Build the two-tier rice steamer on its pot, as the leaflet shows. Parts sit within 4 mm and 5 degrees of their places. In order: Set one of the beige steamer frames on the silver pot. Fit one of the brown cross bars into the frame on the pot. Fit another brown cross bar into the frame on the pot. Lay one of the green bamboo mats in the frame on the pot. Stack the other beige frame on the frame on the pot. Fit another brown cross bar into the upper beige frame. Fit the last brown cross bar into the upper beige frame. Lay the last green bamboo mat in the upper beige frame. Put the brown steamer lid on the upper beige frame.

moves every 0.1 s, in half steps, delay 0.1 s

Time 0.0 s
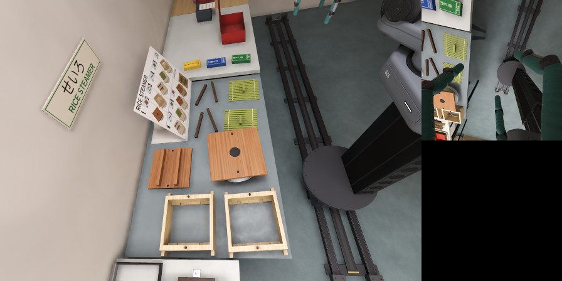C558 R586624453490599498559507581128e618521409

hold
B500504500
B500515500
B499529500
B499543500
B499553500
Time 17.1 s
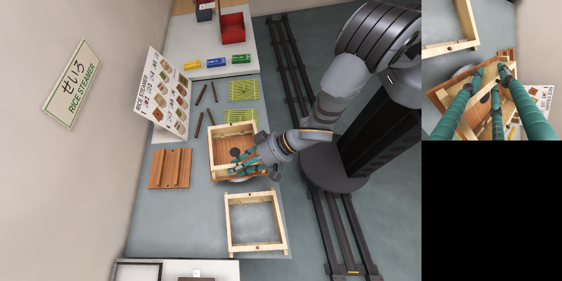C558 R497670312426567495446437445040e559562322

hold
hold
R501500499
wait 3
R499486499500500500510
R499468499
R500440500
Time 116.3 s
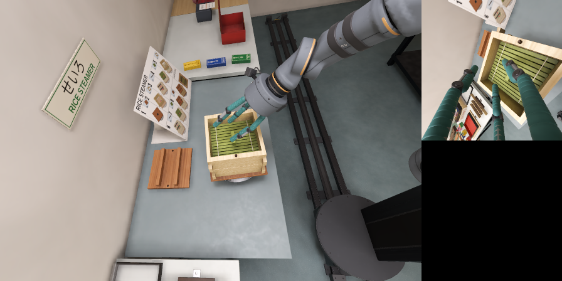C558 R491633334432573497529531590069e576542307

R407480470527494520500
R396490468535496519500
R394494466537496516500
R394500466537498513500
R394506469538498509500
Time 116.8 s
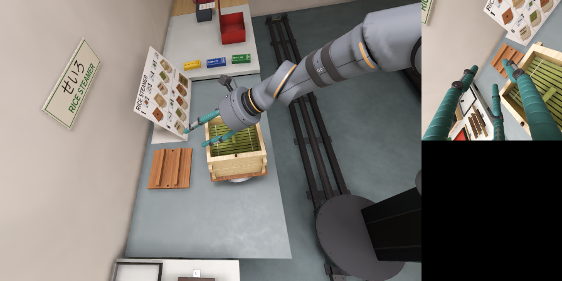C558 R465629326421560511520510597069e562550292

R394512469538500503500
R394516469540502499500
R394520466538502495500
R397520466536500490500
R404516470532500489500
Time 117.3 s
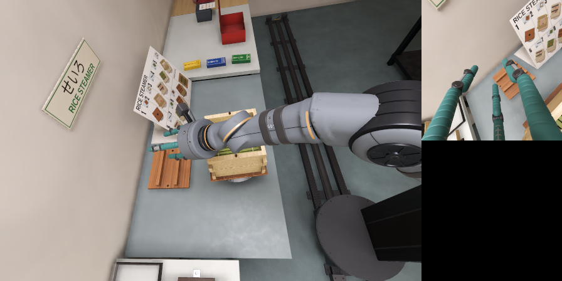C558 R437633316421555529518477595069e544571278

R417514477527502489500
R441510483518502492500
R464508488513500495500
hold
hold
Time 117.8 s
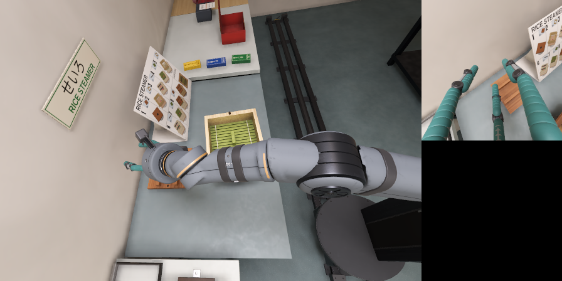C558 R421636311426555539516458589069e534585276

R499500501
hold
hold
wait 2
R500502500
R500510500e500514497
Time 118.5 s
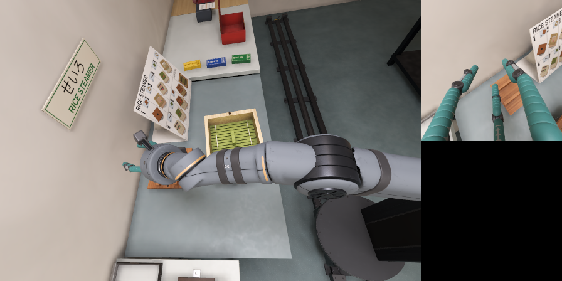C558 R421636311426554539516458589069e534586277

R500522500e500526497
R500532497e500534497
R499538499e500540500
R500548500e500548500
R500556503e499554499
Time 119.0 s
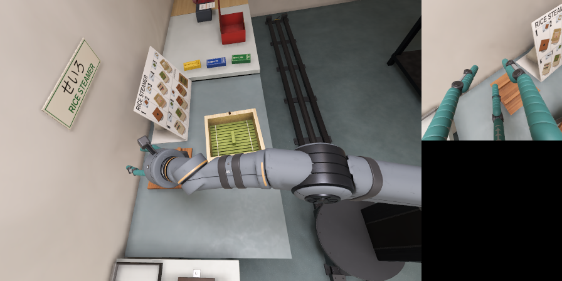C558 R421644311426554539516458589069e534595276

R500552500e499548499
R500544500e500542500
R501540499e500542500
R500544500e500546500
R500546500e499546501
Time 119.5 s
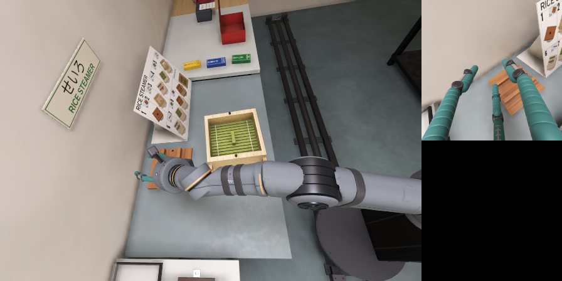C558 R421657311426554539516458589069e534608276

R500546500e499546501
R500544500e500544500
R500542500e500544500
R500546500e500546500
R500544500e500546500
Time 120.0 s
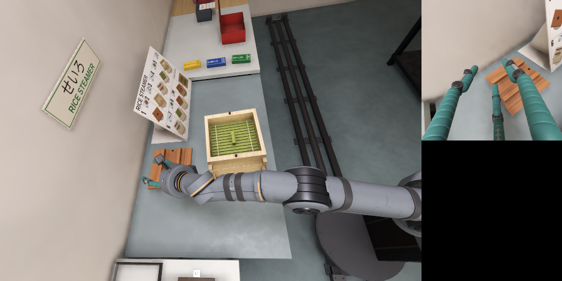C558 R421669311425554539516458589069e534620276

R500544500e500544500
R500542500e500542500
R500542500e499542501
R500544500e500544500
R500544500e500544500
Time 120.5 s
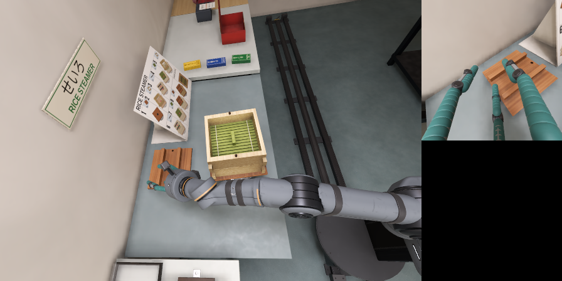C558 R421681311425554539516458589069e534632276

R500536500e501540501
R500526500e501532501
R501514501e500518500
R500506500
hold
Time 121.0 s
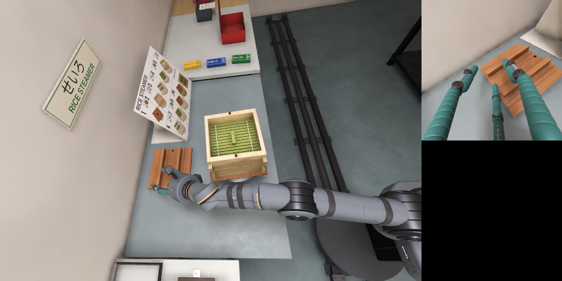C558 R421688311425554539516458589069e534639276

hold
hold
hold
R501500501500500500460
R501500501500500500460
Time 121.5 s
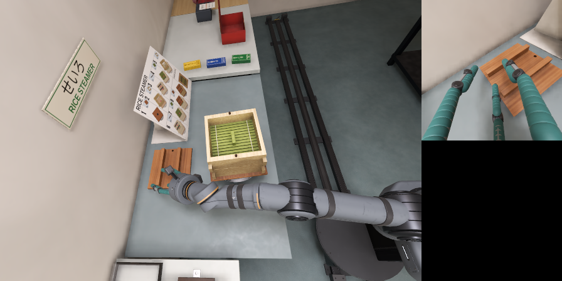C558 R421688311426554539516458589068e534639276

R500500500500500500460
R499500499500500500460
R500500500500500500460
R500502500500500500462
hold
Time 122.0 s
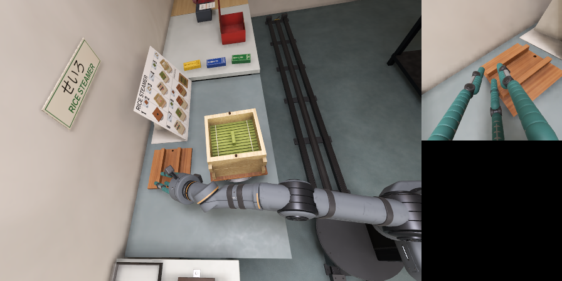C558 R421688311425554539516458589027e534639276

hold
hold
hold
R499510499
R497520497501500499500
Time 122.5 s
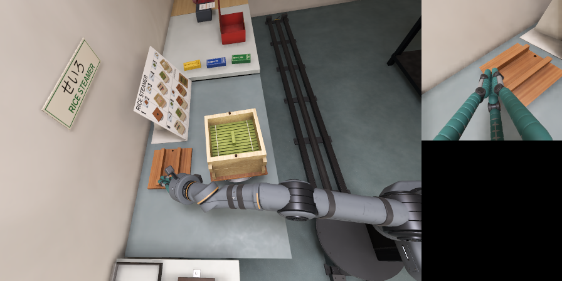C558 R421689311426554539516458589005e534639276

R497530497
R499534499
R500536500
R500534500
R500528500
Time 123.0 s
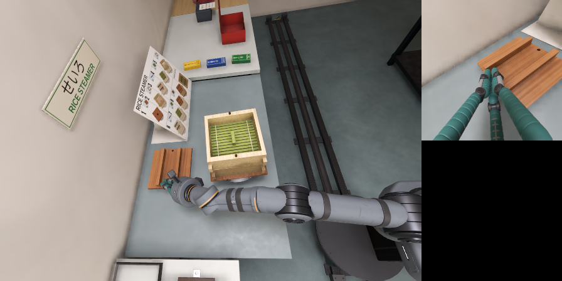C558 R420698311426554539516457589005e533646275

R501522499
R501512496500498500500
R502506489500496500500
R505504474499492499500
R509504462499488499500
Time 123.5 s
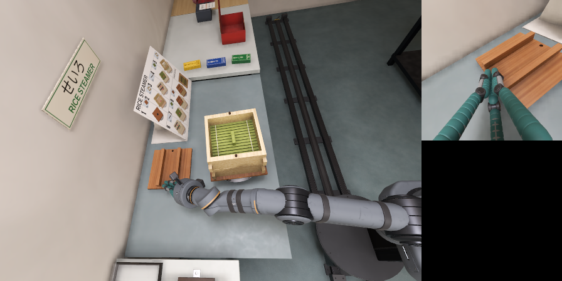C558 R421700309425554537513458590004e533646274

R513504449500484500500
R519504441500482500500
R525506436500480497500
R531506441500480497500
R535506448499480499500
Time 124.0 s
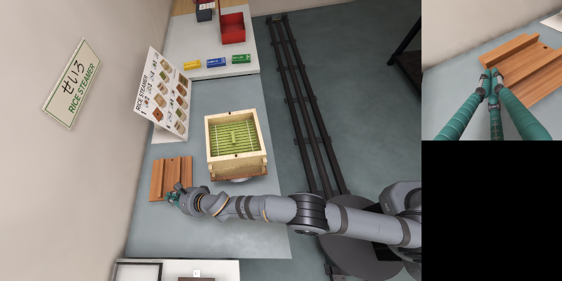C558 R426700295419554524499457590004e540638267

R540506449500480497500
R542506452500480497500
R548506455500478497500
R553500464500480500500
R556500470499480499500
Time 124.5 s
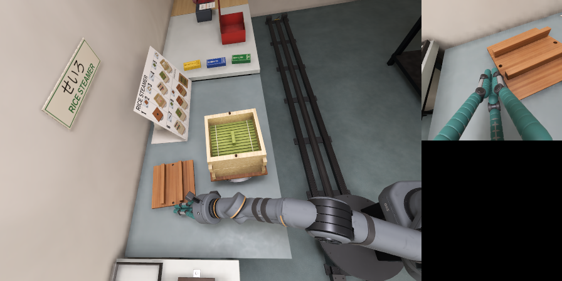C558 R438701283416554509482457589005e550633263

R556500473499480499500
R556500479500480500500
R550498484500482500500
R541500489500484497500e520472514
R528500493500490497500e509478511
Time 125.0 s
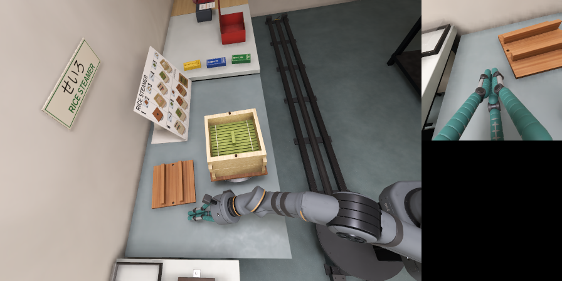C558 R452701278416554495467458585005e559627264

R518500498500494500500e505484510
R510490498500496500500e507484504
R503480500
R500458500
R500448500
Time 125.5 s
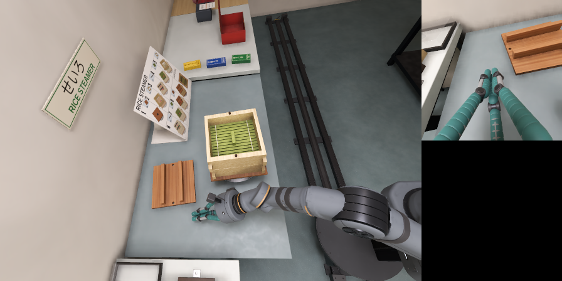C558 R455696277417555492465458583005e561621265

R500452500
R500466500
R499482501
hold
hold
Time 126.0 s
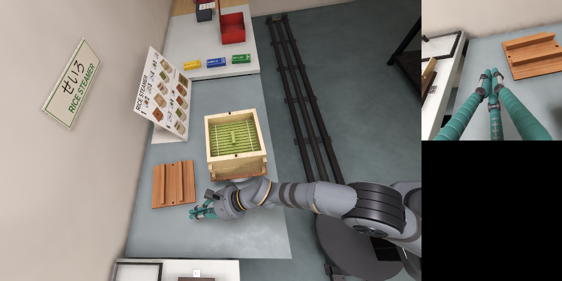C558 R455688278417555492465458584005e562615265

hold
R496498502500504500500
R489498506500510497500
R479500511500520494500
R469500521501528493500
R461498524501532493500
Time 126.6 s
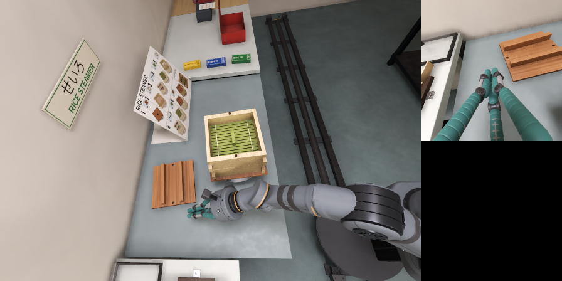C558 R451688279418557501472459587005e559615263

R454496528500536492500
R450498530498534493500
R450498533500532494500e442506514
R446496531500526494500e445524520
R439496530498522496500
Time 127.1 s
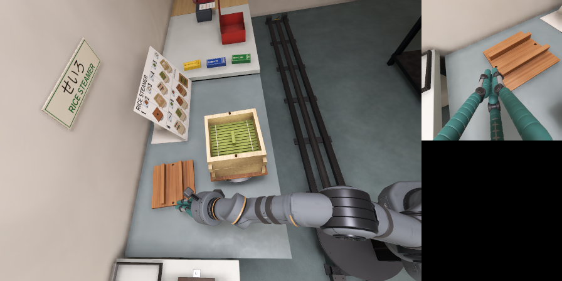C558 R439688287426563525497460592005e545616265

R443504526498516496500
R461508515499510499500
R479506505
hold
hold
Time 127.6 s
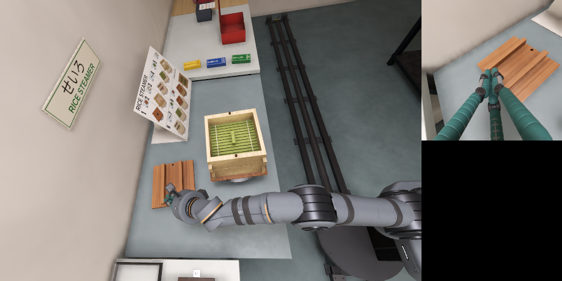C558 R429689292431565532506461592005e537627269

hold
hold
hold
hold
R499508501499500499500
R497518500499502499500
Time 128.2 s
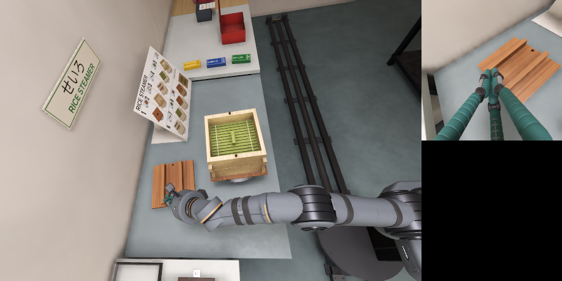C558 R429689292431565531505461592005e537627269

R497530500
R499534499
R500534500
R501534501
R500530500
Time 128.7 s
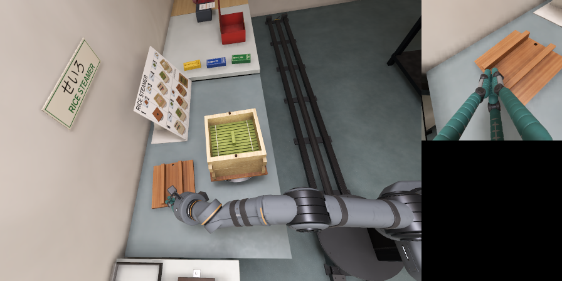C558 R428698292431565532506462592005e535632268

R501526499
R504514496500498500500
R510506493500494500500
R519504485499490499500
R532504478499488499500
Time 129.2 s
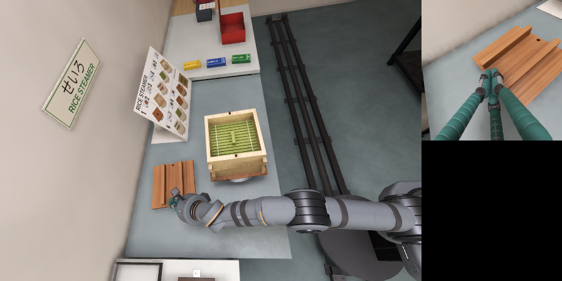C558 R430700291430565529503462592004e537630268

R546504469499482499500
R555504462500478497500
R561508459500476497500
R561508459500476497500
R561508459500476497500
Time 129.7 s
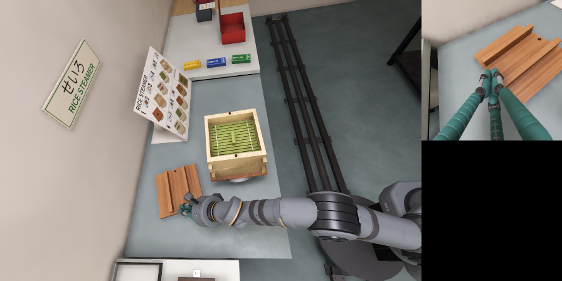C558 R443700282425565515485462591004e548621262

R558508461500476497500
R550508467500478497500
R540502475500482497500
R529502481500488497500
R517498488500492500500
